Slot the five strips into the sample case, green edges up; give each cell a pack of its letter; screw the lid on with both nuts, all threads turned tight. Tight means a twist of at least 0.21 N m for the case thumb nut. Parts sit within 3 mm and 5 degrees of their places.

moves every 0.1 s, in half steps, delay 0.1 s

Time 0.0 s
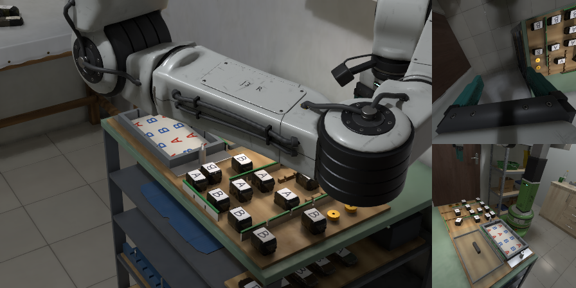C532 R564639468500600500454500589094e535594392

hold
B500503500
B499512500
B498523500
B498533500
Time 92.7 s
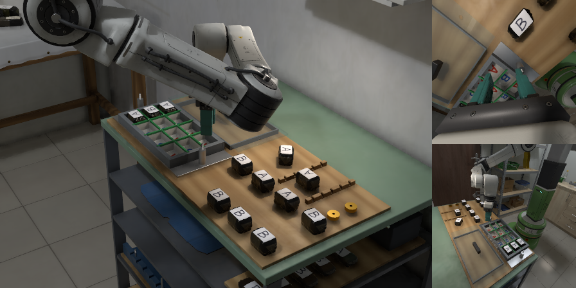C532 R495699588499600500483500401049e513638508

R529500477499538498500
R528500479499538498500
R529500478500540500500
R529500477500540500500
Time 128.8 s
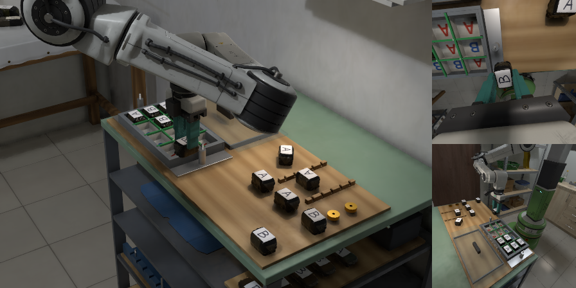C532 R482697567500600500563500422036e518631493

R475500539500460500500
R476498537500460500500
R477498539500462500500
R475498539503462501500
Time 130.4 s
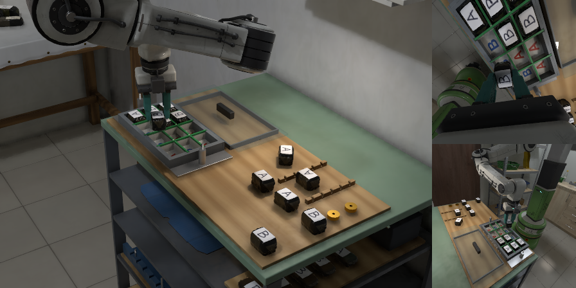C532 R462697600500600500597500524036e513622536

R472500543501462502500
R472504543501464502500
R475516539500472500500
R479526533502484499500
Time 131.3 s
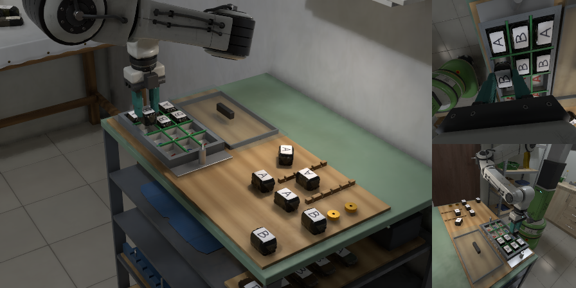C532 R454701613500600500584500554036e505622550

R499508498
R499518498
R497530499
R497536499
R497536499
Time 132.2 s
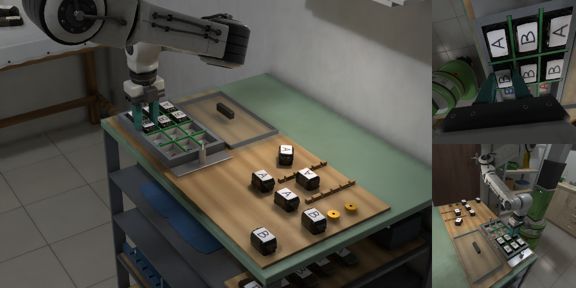C532 R454711613500600500584500554036e502627550

hold
hold
hold
hold
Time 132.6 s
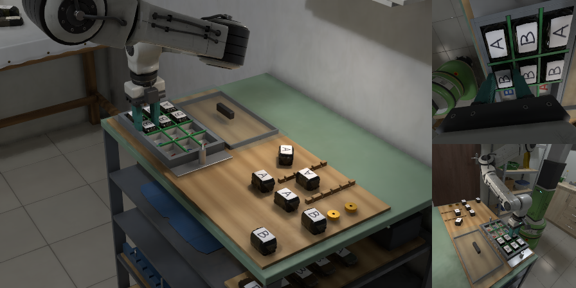C532 R454711613500600500584500554039e502627550

hold
R502478499
R509454496500500500510
R536442482e535474471
R563448464
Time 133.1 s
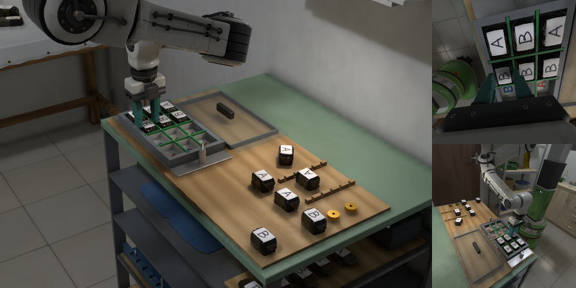C532 R455707613500600501584500554039e504624550

R584464453
R590484448
R594496446498502501500
R596498445
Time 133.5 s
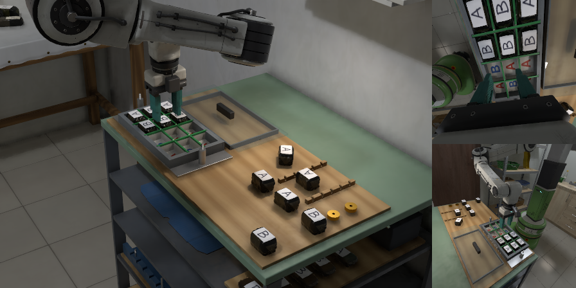C532 R471699604500600501584499554049e514619536

R596498447
R596500447
R596500445
R596500447e519490421
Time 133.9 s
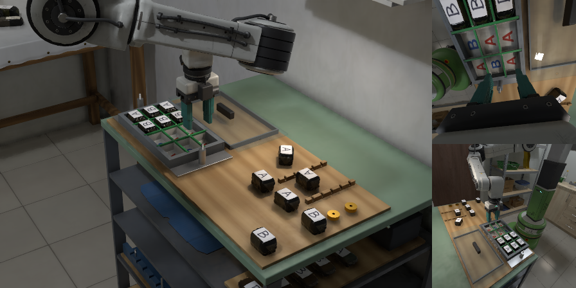C532 R491699592500600500584500553049e521616519

R596500447e514490426
R596500445e510490430
R596498445e507488434
R596500447
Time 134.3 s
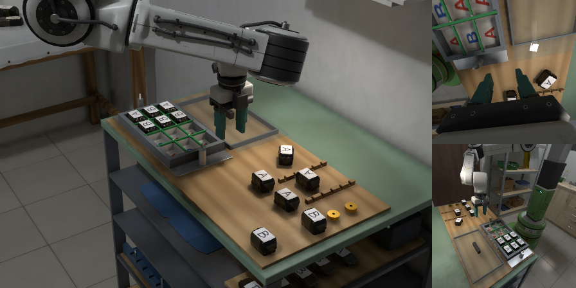C532 R511699581500600500584500554049e524614503

R595500448
R596500447500502500500
R596500445
R595504448
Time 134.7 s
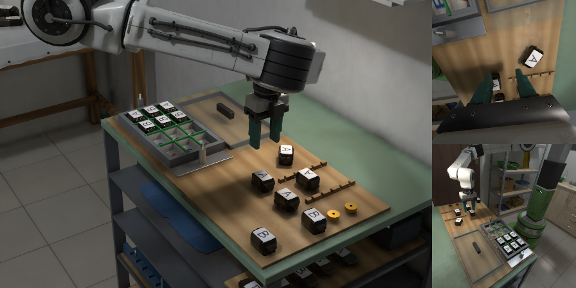C532 R531699569499600500585501553049e525612492

R591516450
R582530454
R555538468
R529538483
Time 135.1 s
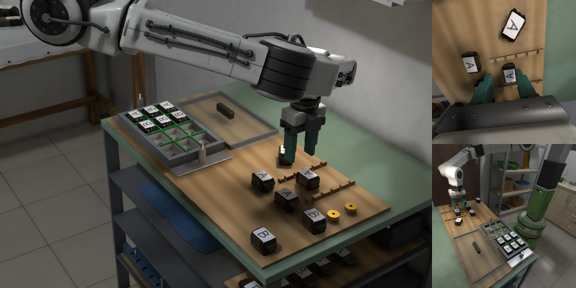C532 R550702558499600500585501553049e524613486

R511524495
R502508499
hold
hold
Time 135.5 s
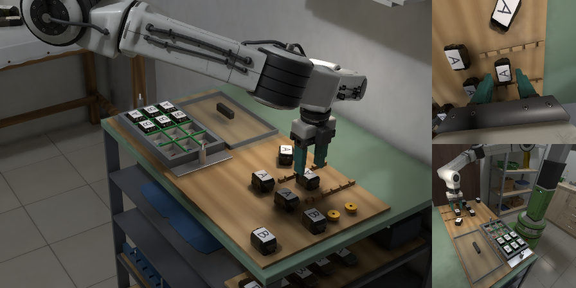C532 R554708556499600500585501553049e523616487

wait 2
R500510500
R498522501
R498528501
R498524501
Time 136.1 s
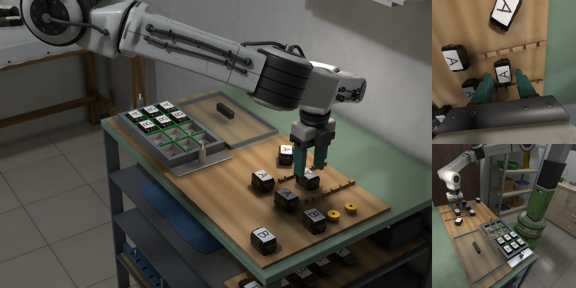C532 R554710556500600500585500553049e523617488

hold
hold
hold
R500500500499500498485
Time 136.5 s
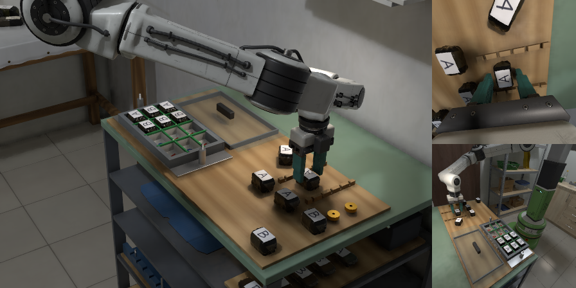C532 R554713556500600500585500553049e522619489

hold
R500500500500500500500
hold
hold
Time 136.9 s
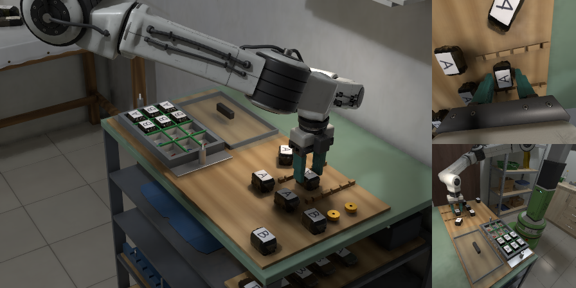C532 R554713556500600500585500553042e522619489

hold
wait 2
R497474499
R493450504
R472432516
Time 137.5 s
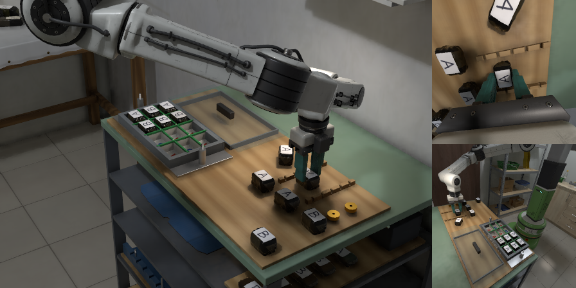C532 R553712556500600500585500553036e523618488

R446434534e508466494
R422448546
R411468554
R404484557
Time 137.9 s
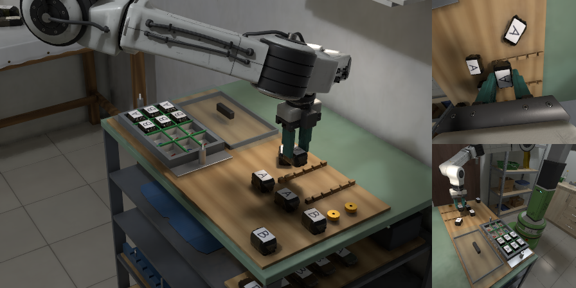C532 R544699562500600500585500553036e524611487

R404492557
R404498557
R404500557500498500500
R402500558
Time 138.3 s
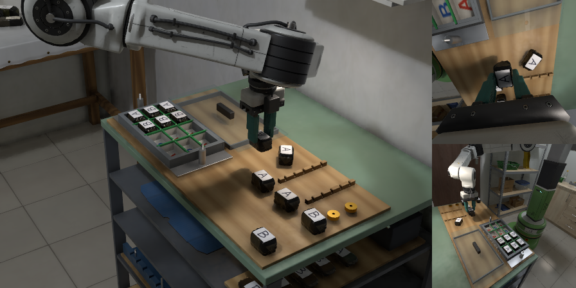C532 R524697575500600500585500553036e525610497

R402498558e490518565
R404498557
R404500557501500502500
R404500557
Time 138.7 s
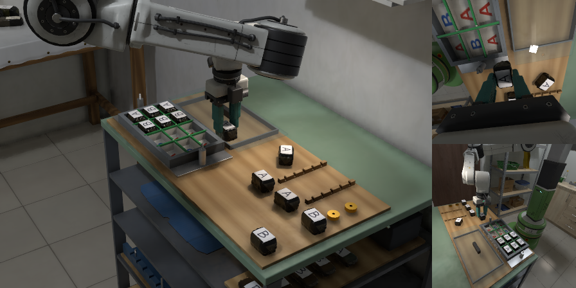C532 R503697587500600500585500553036e524613511

R402500558
R404504557500498500500
R411512554
R435526540
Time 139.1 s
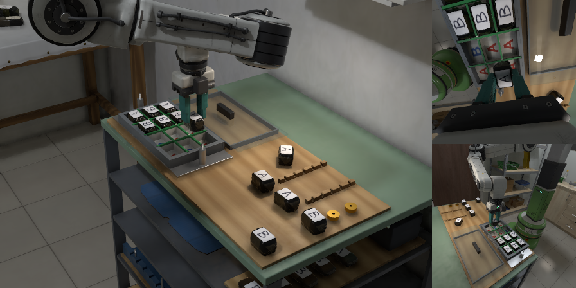C532 R483697600500600500584500554036e519616528

R462536522
R484526508
hold
hold
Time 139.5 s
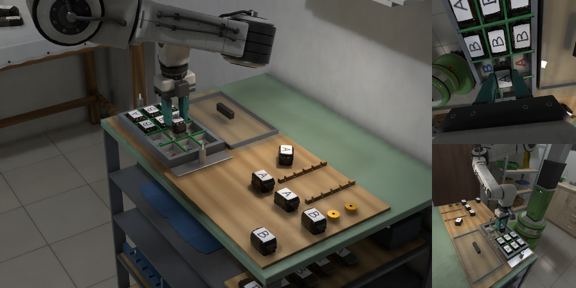C532 R473703605500600500584500554036e513620537

hold
hold
R500508500
R498516501
R498520501
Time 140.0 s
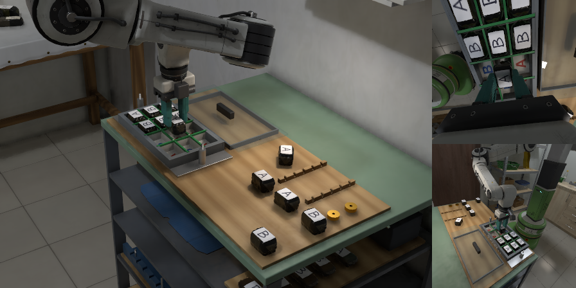C532 R473705605500600500584500554036e513621537

R500520500
R500522500
R500524500
R500520500
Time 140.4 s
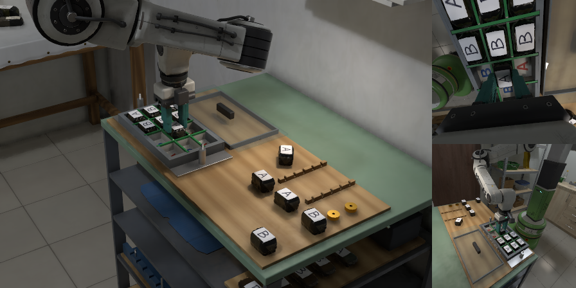C532 R473709606500600500584500554036e512623538

R500510500500500500503
R500502500
R500500500
hold
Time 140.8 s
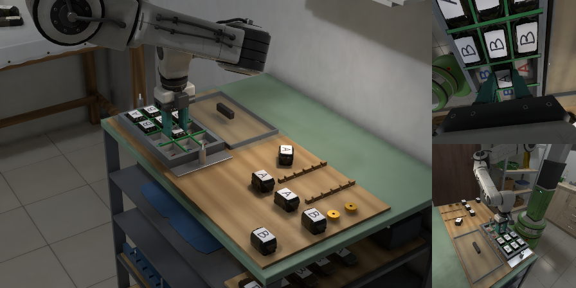C532 R473711606500600500584500554039e511624538

hold
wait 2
R500480500
R504458496500500500510
R524444477
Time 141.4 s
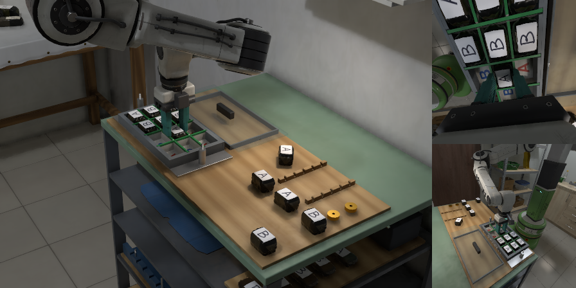C532 R473710606500600500584500554039e512624538

R546448454500502500500e537472444
R564462441e539478422
R571480433500502500500
R576494428500504500500
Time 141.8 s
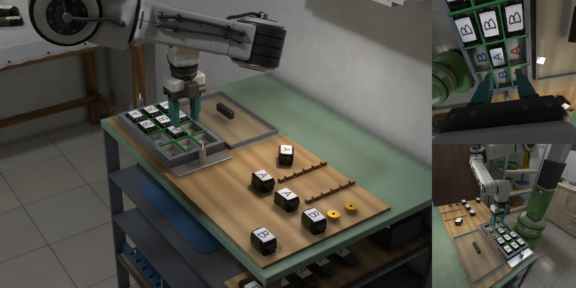C532 R482700598500600501585500553049e518618527

R575498426498504501500
R574500429
R574500429500502500500
R576500428500504500500
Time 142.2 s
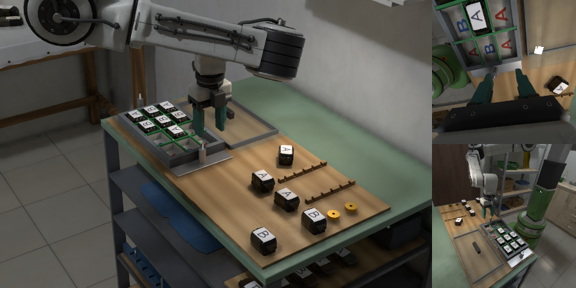C532 R497699582500600500586500552049e524614508

R576500428
R577502430500504500500
R575506431e496492426
R571518433499504498500e492502435
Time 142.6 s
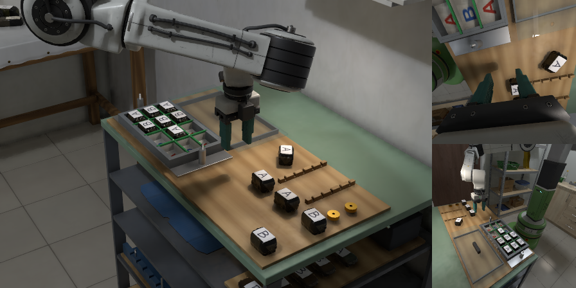C532 R513699567500600501587500549049e525611491

R563530439e489510447
R543536461
R521536480
R506524495
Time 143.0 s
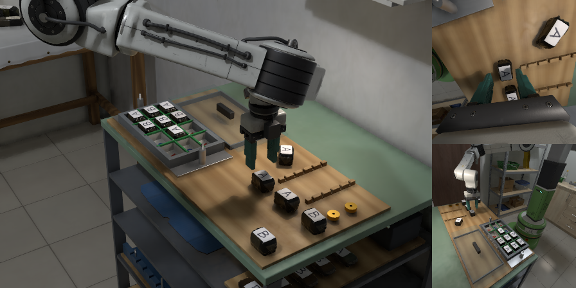C532 R526705555500600500588500548049e523612480

hold
hold
hold
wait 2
R499510498500502500500
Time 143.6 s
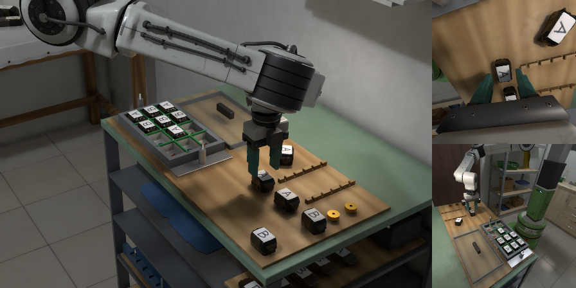C532 R527708555500600500588499548049e522614480

R499522498
R499526498
R500522500
R500514500
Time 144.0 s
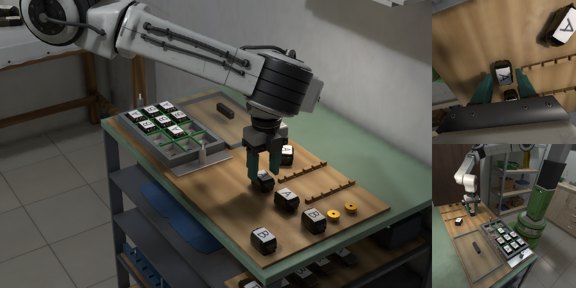C532 R527712554500600500588500547049e522616480

hold
hold
R500498500500500500485
hold
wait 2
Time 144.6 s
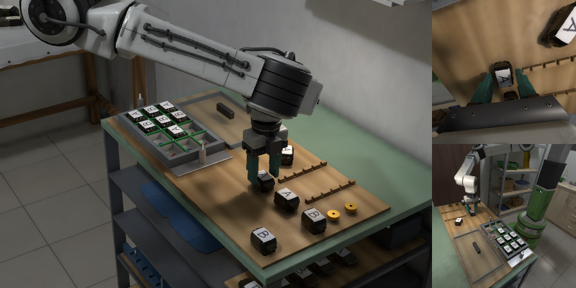C532 R527713554500600500588500547049e522617481

hold
hold
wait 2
R498476501
R497452504500504500500
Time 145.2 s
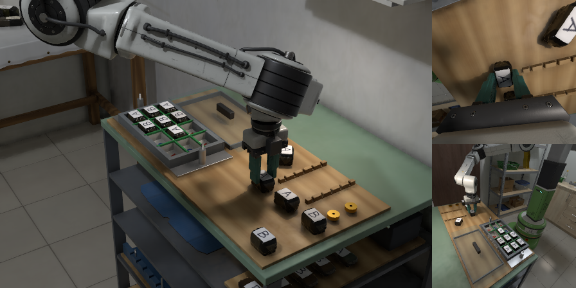C532 R527713554500600500588500547036e522617481

R492444511500516500500
R483450520501528502500
R481462525500536500500
R482476522498540501500
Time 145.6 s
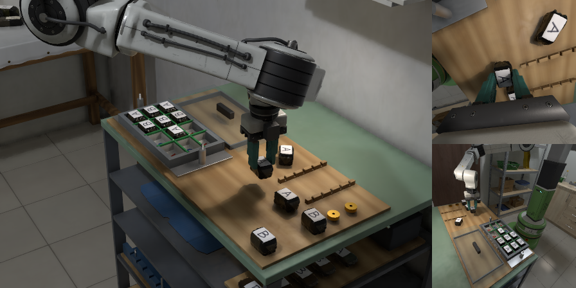C532 R525703557500600501593500538036e523612480

R482484522500540500500
R482488522500538500500
R483490524500538500500
R482492522500540500500e497518517
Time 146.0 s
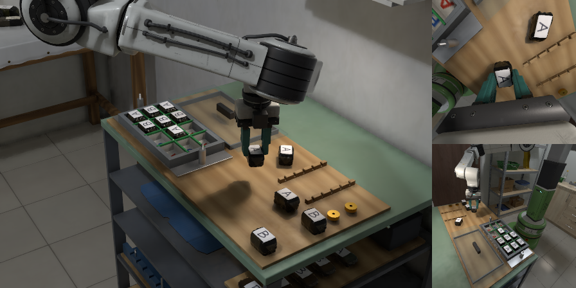C532 R522699561500600500600500510036e524612484

R480492523500540500500e497516517
R480492523500538500500
R481494525500538500500
R481496525500538500500
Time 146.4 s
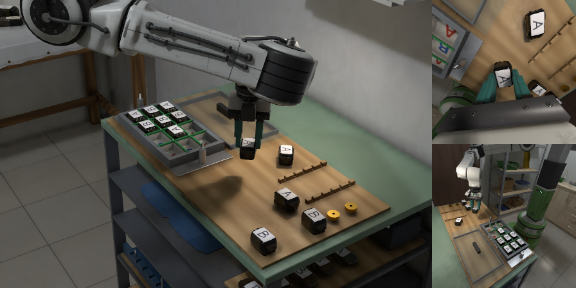C532 R518697566500600500598500481036e524614488

R480496523500538500500
R482496522500540500500
R480498523500540500500
R481498525500538500500
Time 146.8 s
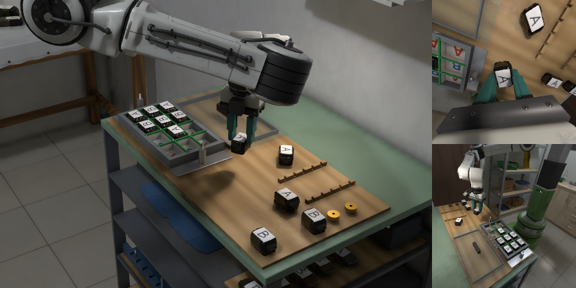C532 R514697572500600500589500454036e523617492

R481498525500538500500
R483498524500538500500
R482500522500540500500
R480500523500540500500
